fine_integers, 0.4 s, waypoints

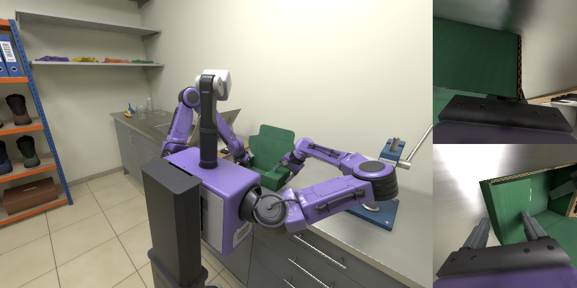R 489 -89 66, 8 45 -89, -3 89 45, 69. L 496 131 25, 58 0 -81, 1 100 0, 14. Base. Camera -376 -427 579, 68 63 -37, 68 -73 2
48940,-8890,6562,-216,29674,7094,6870,49594,13083,2533,118,25182,-29,1405,0,0,0

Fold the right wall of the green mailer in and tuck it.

49665,-8745,3696,-459,26793,2259,4790,50273,13218,1869,135,24961,-23,1295,1,0,0
